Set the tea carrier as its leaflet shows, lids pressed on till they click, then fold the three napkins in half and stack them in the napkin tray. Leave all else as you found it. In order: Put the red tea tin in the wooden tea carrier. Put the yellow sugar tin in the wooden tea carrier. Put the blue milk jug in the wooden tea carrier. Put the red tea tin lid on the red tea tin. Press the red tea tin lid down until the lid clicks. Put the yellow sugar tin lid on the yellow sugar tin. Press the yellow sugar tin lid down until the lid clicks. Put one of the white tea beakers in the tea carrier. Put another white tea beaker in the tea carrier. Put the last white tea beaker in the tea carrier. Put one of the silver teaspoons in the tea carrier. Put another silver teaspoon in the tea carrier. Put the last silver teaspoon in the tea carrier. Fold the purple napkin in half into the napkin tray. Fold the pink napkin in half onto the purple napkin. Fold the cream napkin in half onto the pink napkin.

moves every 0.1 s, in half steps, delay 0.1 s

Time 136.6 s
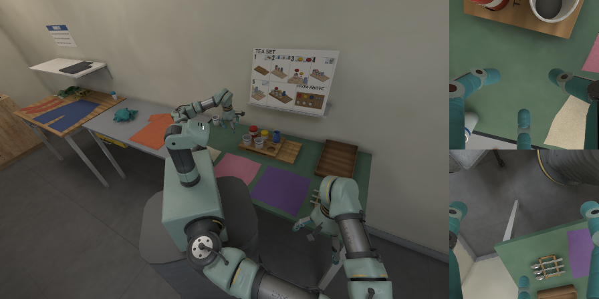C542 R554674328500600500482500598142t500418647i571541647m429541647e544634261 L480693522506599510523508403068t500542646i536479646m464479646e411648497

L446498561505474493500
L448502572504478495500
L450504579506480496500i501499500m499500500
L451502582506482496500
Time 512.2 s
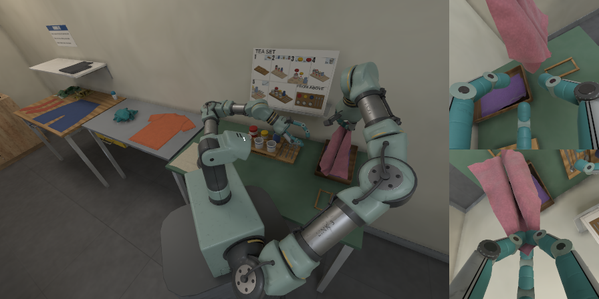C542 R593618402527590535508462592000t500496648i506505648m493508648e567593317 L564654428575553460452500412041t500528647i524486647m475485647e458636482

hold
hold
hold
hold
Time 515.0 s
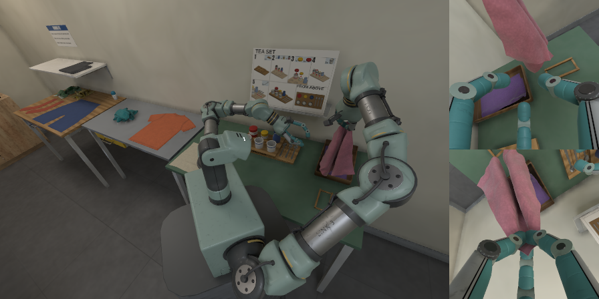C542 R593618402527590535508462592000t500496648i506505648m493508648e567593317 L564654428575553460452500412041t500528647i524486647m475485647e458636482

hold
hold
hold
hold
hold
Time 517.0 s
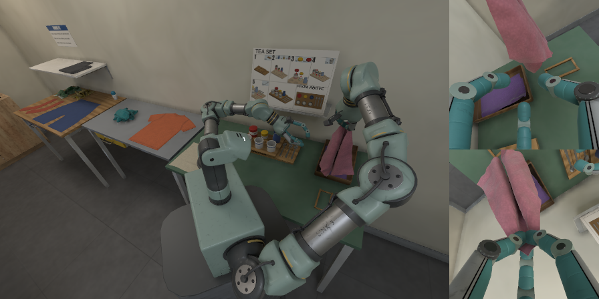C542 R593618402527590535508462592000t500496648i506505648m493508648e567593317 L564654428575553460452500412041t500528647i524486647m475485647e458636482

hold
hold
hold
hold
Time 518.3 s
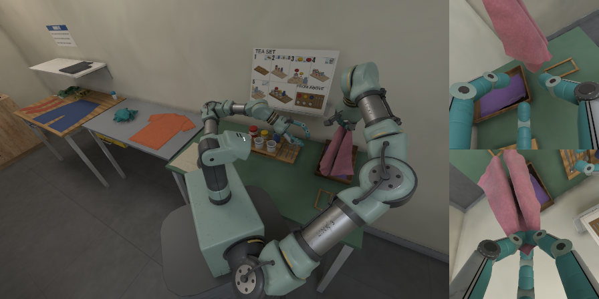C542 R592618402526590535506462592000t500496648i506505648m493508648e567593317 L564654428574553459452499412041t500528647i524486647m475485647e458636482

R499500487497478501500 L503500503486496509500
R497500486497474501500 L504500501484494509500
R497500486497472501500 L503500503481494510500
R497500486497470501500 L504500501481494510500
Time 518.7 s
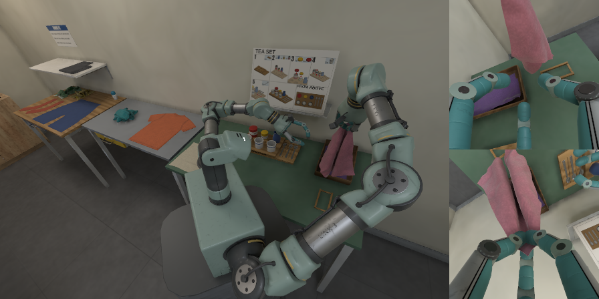C542 R592619400520591537494463593000t500496648i506505648m493508648e568594315 L565654429573553456455488411041t500528647i524486647m475485647e458636482

R498500484497470501500 L505500504480494512500
R498500484496468500500 L506500502480494514500
R498500484496466500500 L506502502477494515500
R498500484496464500500 L506502502477492515500
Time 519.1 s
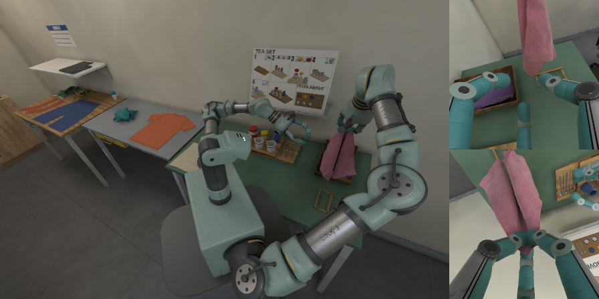C542 R592619398513592538477465591000t500496648i506504648m494508648e570595313 L566655430571552452460474412041t500528647i524486647m475485647e459637482

R498502482496464500500 L506502502477492515500
R498502482496462500500 L506502502477492515500e509494499
R498502482496462500500 L506502500476492517500
R497502481496460500500 L506502500476492518500
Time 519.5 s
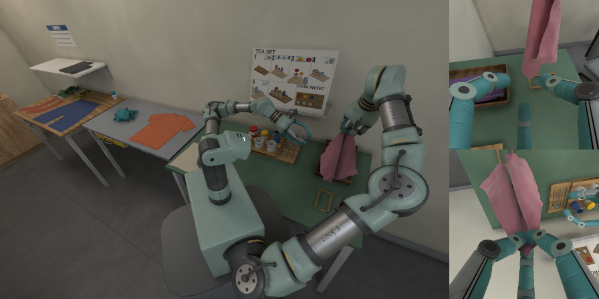C542 R592620396504593537458468585000t500496648i507504648m494508647e570595313 L567656431568552448467459415041t500528647i524486647m475485647e460637483

R497500481494458500500 L506502500475492520500
R497500481494458500500 L506502500475492520500
R497500481494458498500 L507502498475492520500
R495502481496456499500 L505502498475492520500
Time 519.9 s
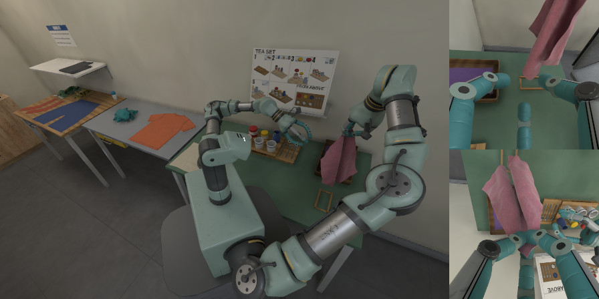C542 R592620393495594534438470573000t500496648i507504648m494508647e570595314 L568657431565551444477443421041t500528647i524486647m475485647e462636483

R495502479495456496500m515487490 L506504496474492522500
R497502480495456496500 L506502496474492522500
R497502481495456496500 L507502494476492523500
R497502481494456498500 L507502494476492523500
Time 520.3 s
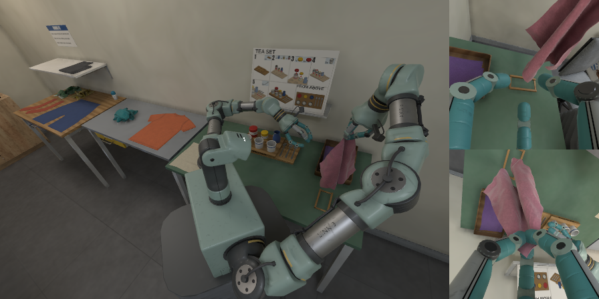C542 R591621390489595529421474555000t500496648i507504648m495508648e569595315 L569658431561550439489429431041t500528647i524486647m475485647e465637483

R495502481494456498500 L505504493476492523500
R495502481497456497500 L505504493475492525500
R495502479498456495500 L507502492477492525500
R495502479498456495500 L508502490477494525500
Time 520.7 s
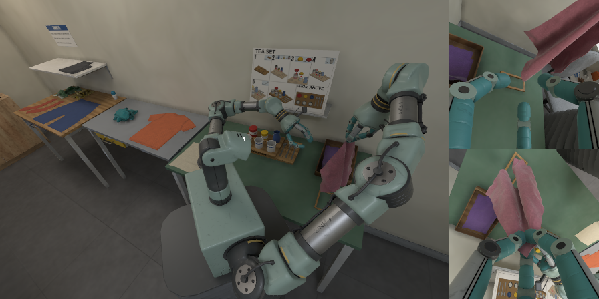C542 R591622387483596523409476534000t500496648i507503648m495508648e567594318 L570659430557549434503419442041t500528647i524486647m475485647e468637482

R495502479497456497500 L509502488480494524500
R495502481497456497500 L509504488480494524500
R494504483498458495500 L509504488480492524500
R495504481498458495500 L511504489480492524500
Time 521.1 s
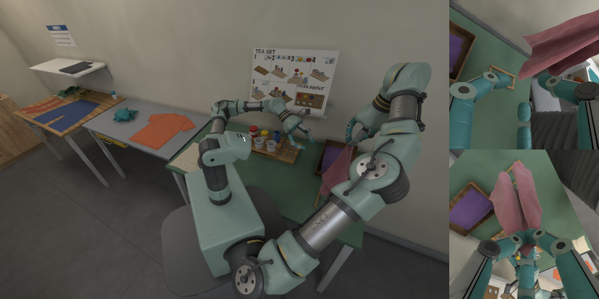C542 R590622384480597517403479509000t500496648i508503648m495508648e565593320 L572660429552549430517414453041t500528647i524486647m475485647e472637482

R493504480498460495500 L510502487482492525500
R495502481498460495500 L510502485483494526500
R494502483498462495500 L512504485483494526500
R494502483500462496500 L510504485484494524500e530494495
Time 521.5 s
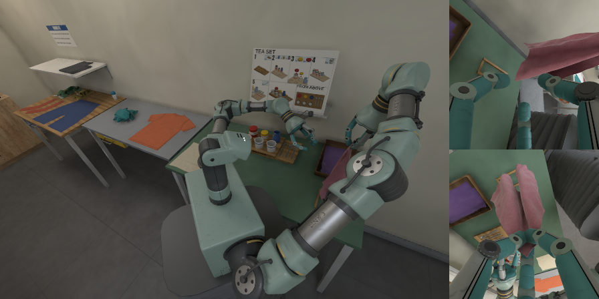C542 R590623381480597510403482486000t500496648i507503648m495508648e564592321 L574661427548548427532413463041t500528647i524486647m475485647e476637482

R494502483500464496500 L510504487484494524500e528490494
R494502483500466496500 L510502487485494522500e528492494
R494502483500468496500 L510500485488494521500e528496494
R493502484500470496500 L510500487488496521500
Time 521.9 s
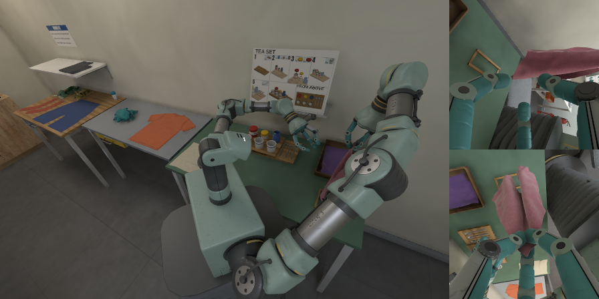C542 R590623379481598506408484465000t500496648i508503648m495508648e563591321 L576662425544548424546415473041t500528647i524486647m475485647e480635481

R495502485501470496500 L508502486488496519500
R495502485501472496500 L508502486488496519500
R495502485501474496500 L508502486491496518500
R494500487501476498500 L507500488492496516500
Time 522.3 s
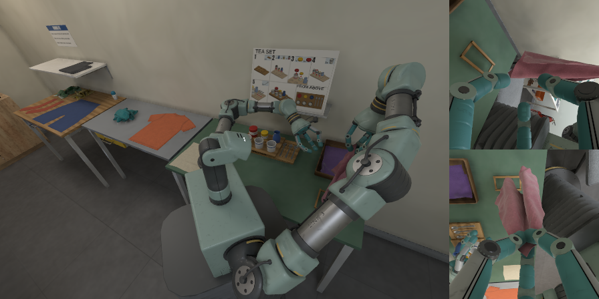C542 R589624377482598503415486450000t500496648i508503648m496508648e563590320 L578662423540547421556420481041t500528647i524486647m475485647e484635480

R496500488501480498500 L504500489492496514500
R497500490501486498500
L500498494
hold
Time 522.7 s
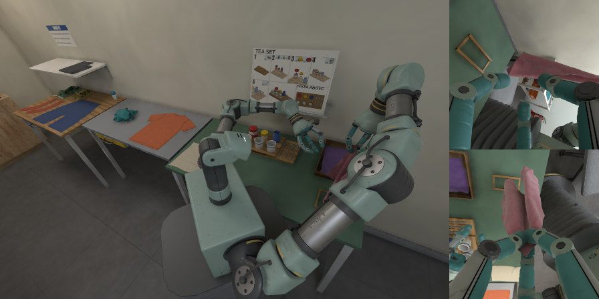C542 R589624376483599501421487441000t500496648i508503648m496508648e563589319 L579663422538547420563423485041t500528647i524486647m475485647e486635479

hold
hold
hold
hold
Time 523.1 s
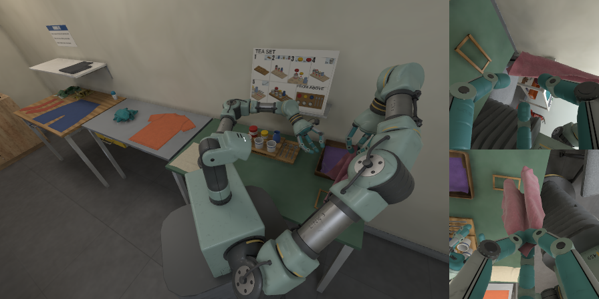C542 R589624376484599501421488440000t500496648i508503648m496508648e563589318 L579663421538547420563423485041t500528647i524486647m475485647e486635479

R495500496
R496500494
R496500494
hold
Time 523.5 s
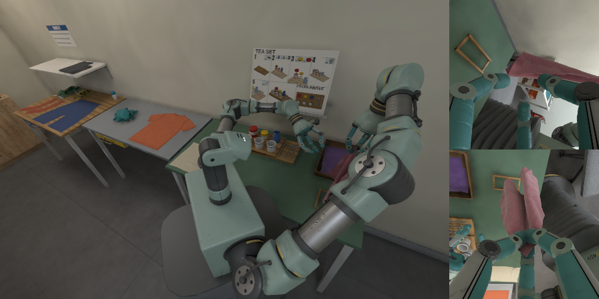C542 R589624376484599501421488440000t500496648i508503648m496508648e563589318 L579663421538547420563423485041t500528647i524486647m475485647e486635479

hold
hold
hold
hold
L500502483501500498500m501501500
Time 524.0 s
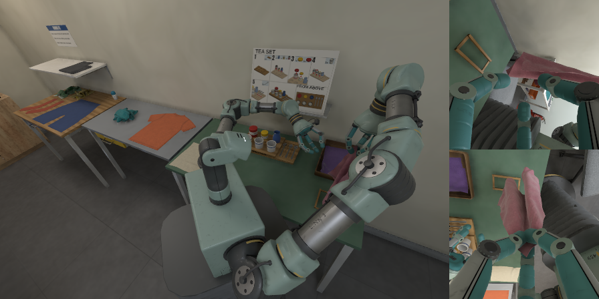C542 R589624376484599501421488440000t500496648i508503648m496508648e564589318 L579663421538547420563423485041t500528647i524486647m475485647e486635479

L502508468500498494500t500499500i499501500
L503512454501498492500m501501500
L504514450499496491500m501501500
L505514448499496491500t500499500
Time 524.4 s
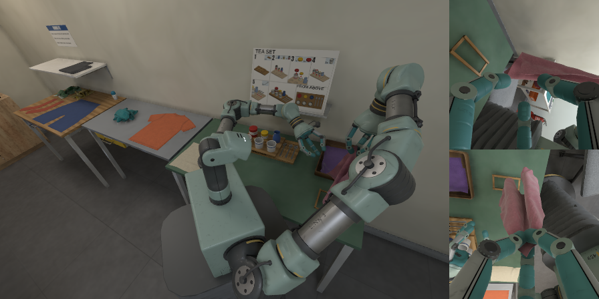C542 R589625376484599501421488440000t500496648i508503648m496508648e564589318 L579665417540546421560421485039t500527647i524486647m476486647e487636479

L505514448499496491500i499501500m501500500
L505516448500496489500i499500500m501500500
L505516448500496489500t500499500i499501500
L506514451499496491500i499500500
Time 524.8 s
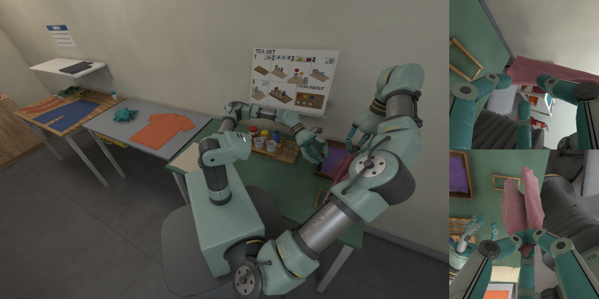C542 R589624376484599501421488440000t500496648i508503648m496508648e564589318 L581668408544543421556418487037t500527647i523487647m477487647e488638479

L506512457498498493500i499501500m501501500
L508510464500498496500
L510510469t500499500i499501500
L511510472i499500500
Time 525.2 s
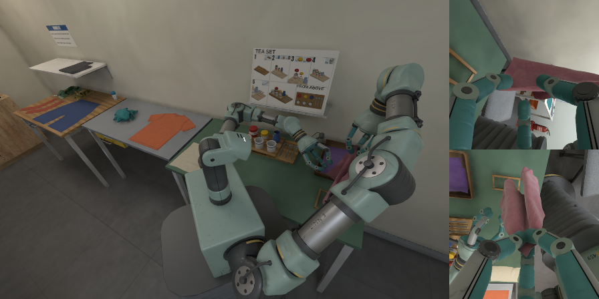C542 R589624376484599501421488440000t500496648i508503648m496508648e564589318 L582670401547541422553416488035t500526647i522488647m478487647e491639478

L510510474t500498499i498501499m501501499e528496489
L512508475t500499500i500499500m501500500e530498488
L512508475i500499500m501500500
L512508475i501500500
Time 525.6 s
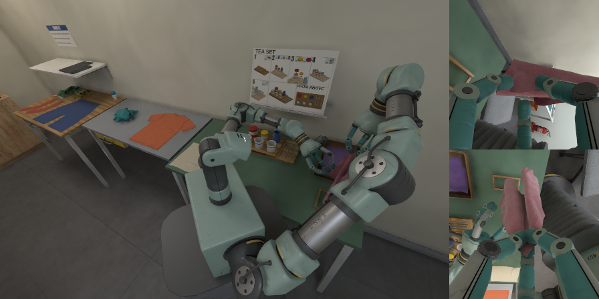C542 R589625376484599501421488440000t500496648i508503648m496508648e564589318 L585672397547541422553416488033t500524646i521488646m478488646e495639477

L512508475t500499500i500501500
L511508477
L511508478
hold
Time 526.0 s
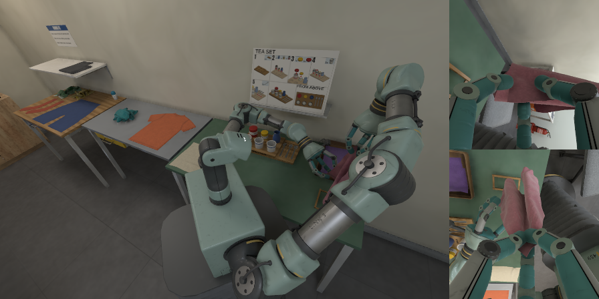C542 R589624376484599501421488440000t500496648i508503648m496508648e564589318 L587674393547541422553416488032t500523647i521488646m479488646e499639475

Lt500501500
L500498496
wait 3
Lt500496500i497502500m503502500
Lt500495500i496502500m504502500
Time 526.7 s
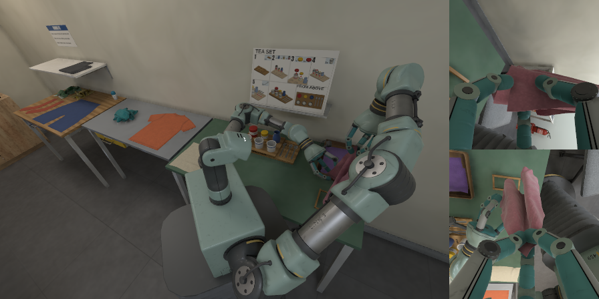C542 R589624376484599501421488440000t500496648i508503648m496508648e564589318 L588675392548541422553416488033t500524647i521488646m479488646e501639475

Lt500495500i496502500m504502500
Lt500495500i496502500m504503500
Lt500495500i496502500m504503500
Lt500495500i496502500m504503500
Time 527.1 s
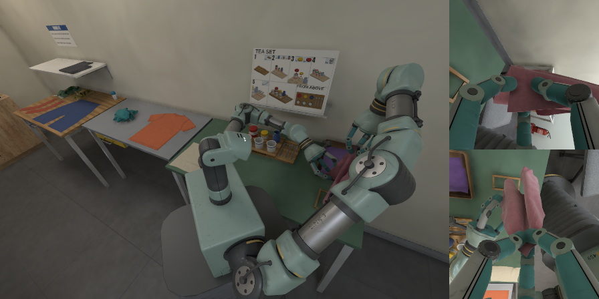C542 R589624376484599501421488440000t500496648i508503648m496508648e564589318 L588675392548541422553416488021t500518647i516491647m484491647e501639475

Lt500495500i496502500m504502500
Lt500495500i496502500m504502500
Lt500495500i496502500m504502500
Lt500495500i496502500m505502500
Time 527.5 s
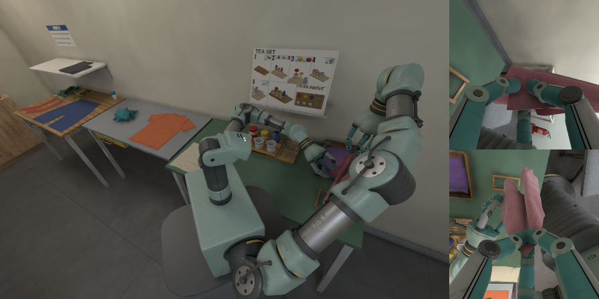C542 R589624376484599501421488440000t500496648i508503648m496508648e564589318 L588675392548541422553416488010t500511647i512493647m488493647e501639475

Lt500495500i496503500m505503500
Lt500495500i495503500m505503500
Lt500494500i495503500m505503500
Lt500493499i494503499m507504499
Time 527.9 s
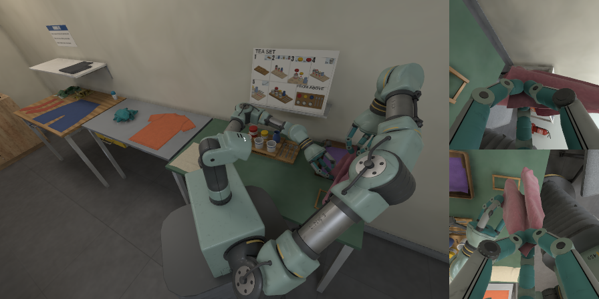C542 R589624376484599501421488440000t500496648i508503648m496508648e564589318 L588675392548541422553416488002t500507648i508496648m491494648e501639475

Lt500493498i493503499m503503498
Lt500495497i496502498m506504497
Lt500490495i491505494m512508493
Lt500486493i486508491m517511490
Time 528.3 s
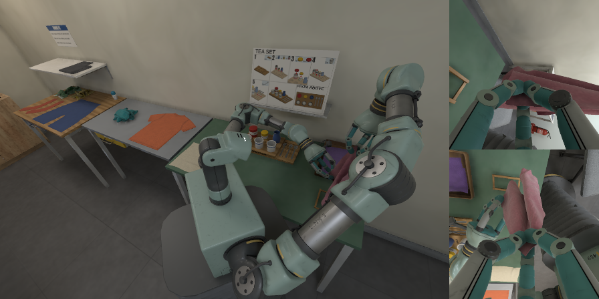C542 R589625376484599501421488440000t500496648i508503648m496508648e564589318 L588675392548541422553416488000t500506649i506497648m491493649e501639475

Lt500484491i483510488m520513487
hold
Li483510489
hold
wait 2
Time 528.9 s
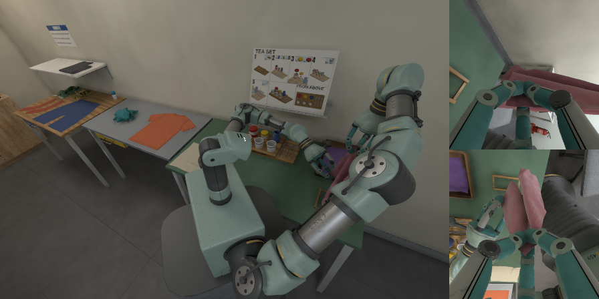C542 R589625376484599501421488440000t500496648i508503648m496508648e564589318 L588675392548541422553416488000t500505648i506497648m491493649e501639475

hold
hold
hold
hold
hold
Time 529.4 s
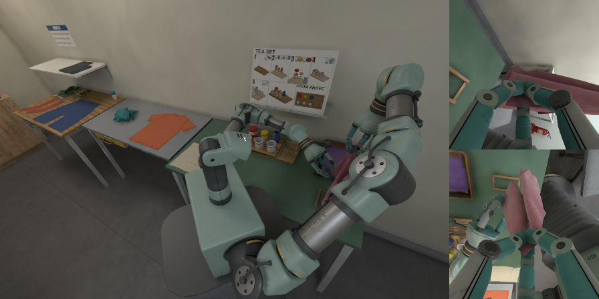C542 R589625376484599501421488440000t500496648i508503648m496508648e564589318 L588675392548541422553416488000t500505648i506497648m491493649e501639475

hold
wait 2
L497494501503500503500
R497500497501500498500 L498492506506502507500
L500490511510502508500
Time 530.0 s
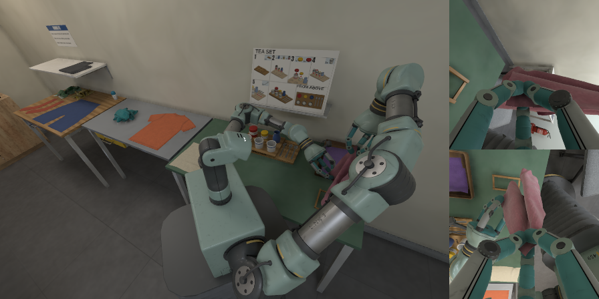C542 R589625376484599501421488440000t500496648i508503648m496508648e564589318 L588675392547541422553416488000t500505648i506497648m491493649e501639475

R495500496501502496500 L499488514511504511500
R497502497500502496500 L500486517512504513500
R497502497500502494500 L500484522516504515500
R496502499500502494500 L501482526518504515500
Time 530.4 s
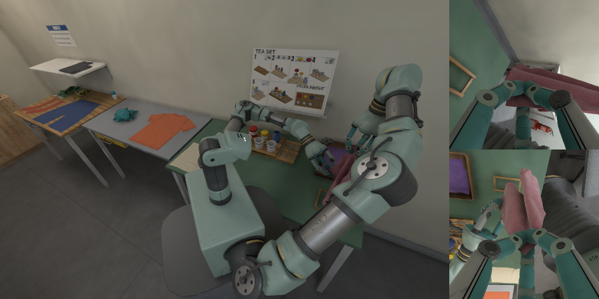C542 R589625376485599502420489441000t500496648i508503648m496508648e564589317 L588674395543548424558420482000t500505648i506497648m491493649e501634474

R496502499502502494500 L501480530521504519500
R496502500502504494500 L501478530522504520500
R497504501503504493500 L502476533526504521500
R497504501503504493500 L505474536529506520500
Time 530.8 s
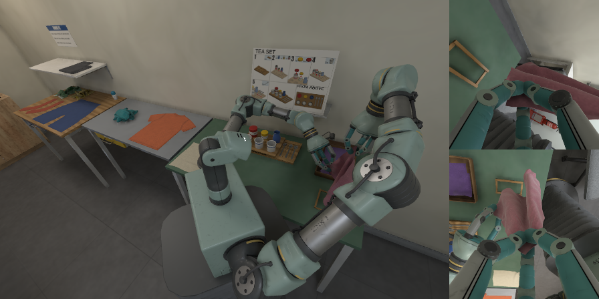C542 R589626376489599502419492442000t500496648i508503648m496508648e565589315 L588671401536560429565429473000t500505648i506497648m491493649e503627472

R499506504506502491500 L508472540531506521500
R499506504506504491500 L511470543531506519500
R500506506506504490500 L514468546532504517500
R500508506506504490500 L518466548532504512500
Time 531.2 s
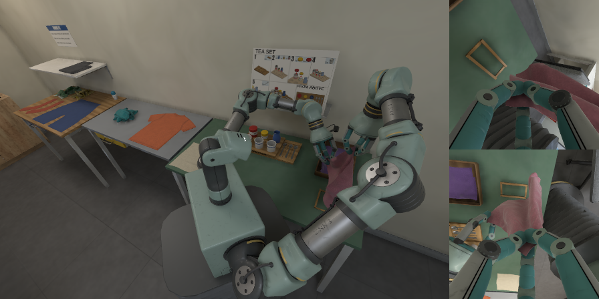C542 R589627377494600505418497443000t500496648i508503648m496508648e566590313 L589668408525575440572443459000t500505648i506497648m491493649e507617467

R498508510508504490500 L522464547531506510500
R498510510510504491500 L525462546533508504500
R498510510512504492500 L526458543533510498500e530452451
R501510509512502492500 L525460535533512492500
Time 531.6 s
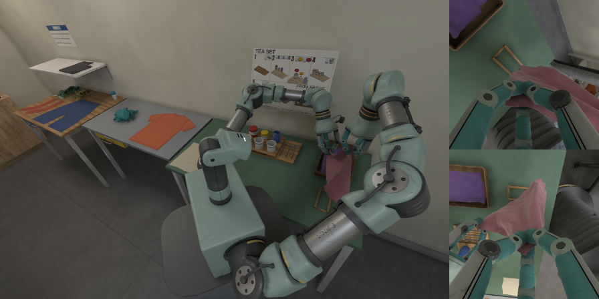C542 R590629380500600509416505446000t500496648i508503648m496508648e568591311 L593663417518587454573456448000t500505648i506497648m491493649e513609460

R498508510511502494500 L523462530531514486500
R498508510513502494500 L520466527530516484500
R500508511513502494500 L518466526528516483500
R500508511513502494500 L518470524528516483500
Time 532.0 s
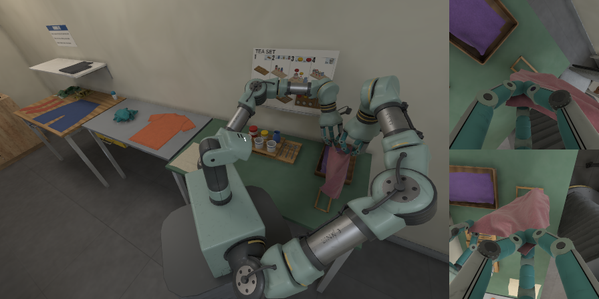C542 R590631382504599516416512447000t500496648i508503648m496508648e570593308 L597656424521593469566463435000t500505648i506497648m491493649e515601454

R500508511513502494500 L517470522528516483500
R500508511512502496500 L518472520528516483500
R500508511512502496500 L516474519528518483500
R502508511512502496500 L518476520528518483500
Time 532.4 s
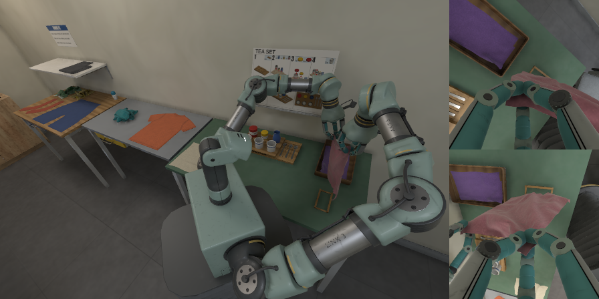C542 R591632385507597523416518450000t500496648i508503648m496508648e573596305 L601652429528594482556469423000t500505648i506496648m491493649e514597451

R501508513513502494500 L517478522527518485500
R503510514513502494500 L520480525527518485500
R502510516514502497500 L521482528529518486500
R503512520514502497500 L524486531529518488500
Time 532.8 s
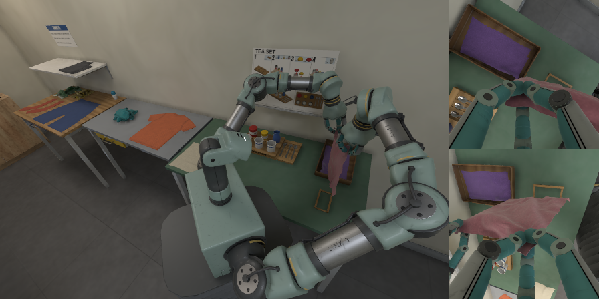C542 R591634388510595530416524452000t500496648i508503648m496508648e575599304 L605648434535593494544478413000t500505648i506496648m492493649e514595450

R506514524516502498500 L526490534530518490500
R508516529517502496500 L529492535533518493500
R510516534516504498500 L531496536534516496500
R513516537514504497500 L532496534535514499500e535512475
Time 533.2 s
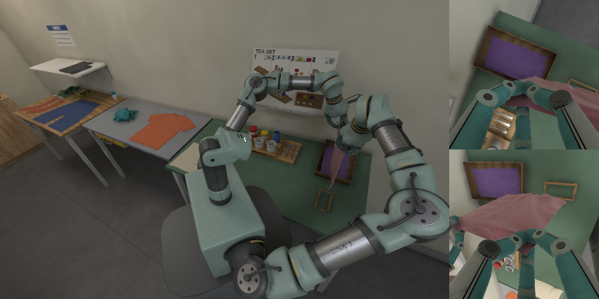C542 R593637392512592538416530455000t500496648i508503648m496508648e577604303 L609647440541591506533491406000t500505648i506496648m492493649e515594448

R513514539514504497500 L532498534534512500500e538516474
R513514539514504497500 L532498534533512502500e540520475
R514514540514504497500 L530498533535510503500e543522474
R515516538513502499500 L530498533535510505500
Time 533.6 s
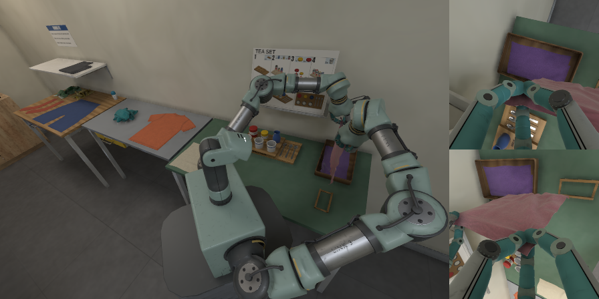C542 R595640400515588545415535460000t500496648i508503648m496508648e579608306 L615647447542588520525510404000t500505648i506496648m492493649e520595444

R514516540513502499500 L530498533535510505500
R514516542513504499500 L531500536534512507500
R516516543513504499500 L531500536534512507500e544530470
R515518544513504499500 L530500538533512509500e547536469
